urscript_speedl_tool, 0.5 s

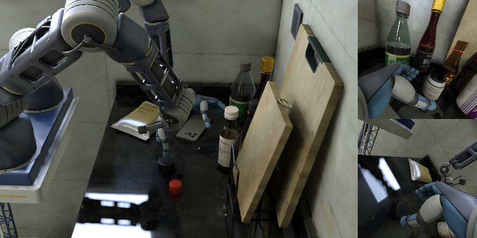R -38 726 1009, -1 100 0, -22 0 98, 62, tips 12 2 104, 18 77 106, 3 77 105, -10 77 102. L 135 748 1169, 44 47 -76, -87 0 -50, 72, tips 13 3 105, 18 -81 105, 3 -81 105, -10 -82 102. Camera 807, 0 54 84, 100 -1 0

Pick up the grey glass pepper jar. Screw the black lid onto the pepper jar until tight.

speedl(in_tool([0.000, 0.002, 0.034, 0.00, -0.01, -0.01]), a=5) # right
rq_move(59) # right
set_thumb([0.000, 0.000, 0.000]) # right
set_index([0.000, 0.000, 0.000]) # right
set_middle([0.000, 0.000, 0.000]) # right
set_ring([0.000, 0.000, 0.000]) # right
speedl(in_tool([0.000, 0.000, 0.000, 0.00, 0.00, 0.00]), a=5) # left
rq_move(29) # left
set_thumb([0.000, 0.000, 0.000]) # left
set_index([0.000, 0.000, 0.000]) # left
set_middle([0.000, 0.000, 0.000]) # left
set_ring([0.000, 0.000, 0.000]) # left
